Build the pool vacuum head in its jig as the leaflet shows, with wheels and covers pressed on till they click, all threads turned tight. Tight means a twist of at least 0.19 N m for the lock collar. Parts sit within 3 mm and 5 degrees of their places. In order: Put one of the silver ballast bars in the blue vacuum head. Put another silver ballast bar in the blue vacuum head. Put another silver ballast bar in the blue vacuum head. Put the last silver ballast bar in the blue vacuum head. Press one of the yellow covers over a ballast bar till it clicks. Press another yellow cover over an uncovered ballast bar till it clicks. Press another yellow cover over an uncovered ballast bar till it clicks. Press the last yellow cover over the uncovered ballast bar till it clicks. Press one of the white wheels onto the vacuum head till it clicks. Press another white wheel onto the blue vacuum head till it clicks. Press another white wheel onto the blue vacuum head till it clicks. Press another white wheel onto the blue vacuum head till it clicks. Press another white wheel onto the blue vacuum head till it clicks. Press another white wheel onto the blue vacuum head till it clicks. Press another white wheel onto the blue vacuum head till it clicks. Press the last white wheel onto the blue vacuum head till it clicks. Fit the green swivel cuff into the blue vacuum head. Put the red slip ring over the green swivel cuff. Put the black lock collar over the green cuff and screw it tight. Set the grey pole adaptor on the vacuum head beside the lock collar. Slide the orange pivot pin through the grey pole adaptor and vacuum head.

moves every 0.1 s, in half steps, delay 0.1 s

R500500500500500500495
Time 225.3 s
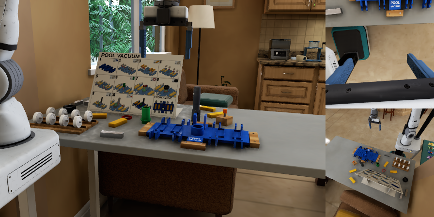C514 R501516448500600500598500481110e413431435

R495506504500506500500
R486518512500512500492
R475530522500522500500
R468542530500532500494
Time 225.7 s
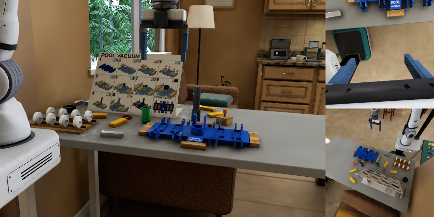C514 R499520451500600500596500472099e412431436

R463550536500538500500
R460554537500540500495
R460552537500538500500
R461552535502538501494
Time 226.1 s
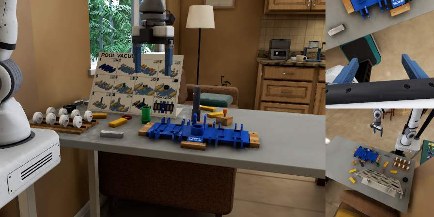C514 R490531458500600499584500446088e410431437

R462552538502540501500
R462552538500540500495
R460552537500538500500
R461552535503538499494
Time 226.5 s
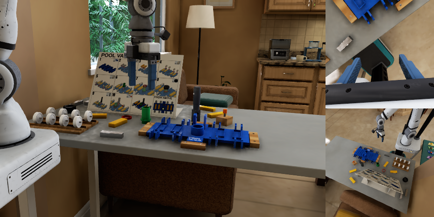C514 R482542466500600499565500424077e410431439

R461552535503540499500
R460552537500540500495
R462552538500538500500
R462552538502538501494
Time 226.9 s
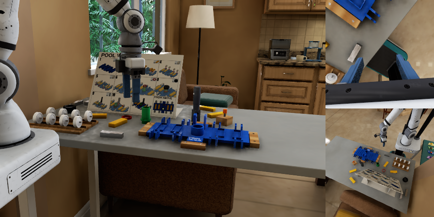C514 R473553474500600499541499409066e412432443

R460552537502540501500
R460552537500540500495
R462552538500538500500
R461552535502538501494
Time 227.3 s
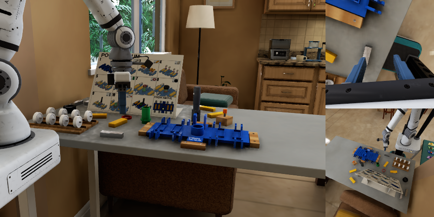C514 R465565482500600499513499401055e417434449

R461554535502538501500
R460558537500540500495
R468552530500532500500
R482540519502520501500
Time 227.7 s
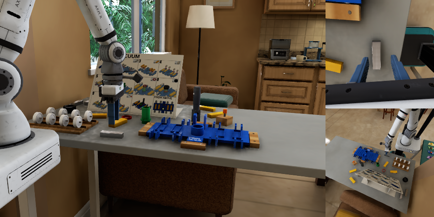C514 R458575488500600499488499401044e421436456

R491524507
hold
R500502500501500498500
hold
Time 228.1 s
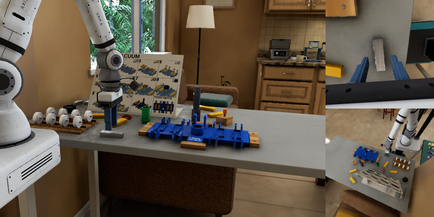C514 R456580490500600500482500402044e424439461

R500498500500500500500
hold
hold
R500506500
